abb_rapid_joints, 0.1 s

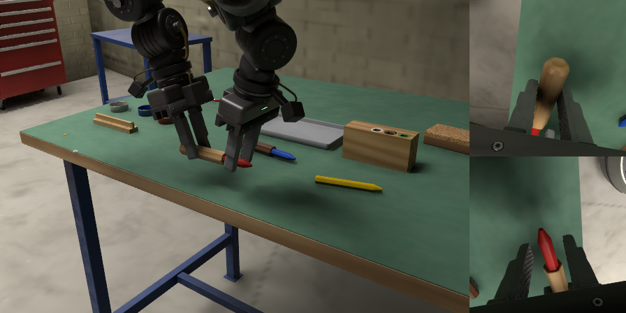R joints 97 -6 -125 51 -51 37 56, 637 4 66, -6 26 -97, -97 -22 0, 34. L joints 101 16 -124 81 -41 18 85, 618 91 63, 7 -33 -94, 97 23 -1, 23. Torso joints 743. Camera 173 -542 381, 59 71 -40, 76 -65 -3
T_ROB_R: MoveAbsJ [97.2,-5.7,-125.3,51.3,-50.6,36.8,55.6], vmax, fine, tool0;
T_ROB_R: g_MoveTo 34.4;
T_ROB_L: MoveAbsJ [100.7,15.7,-123.8,80.9,-40.5,18.0,84.9], vmax, fine, tool0;
T_ROB_L: g_MoveTo 23.2;
Set_torso [743.1];

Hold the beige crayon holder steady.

T_ROB_R: MoveAbsJ [97.8,-5.3,-125.0,51.9,-51.0,36.9,55.6], vmax, fine, tool0;
T_ROB_L: MoveAbsJ [100.8,15.8,-123.8,81.0,-40.5,18.0,84.9], vmax, fine, tool0;
T_ROB_L: g_MoveTo 0.0;
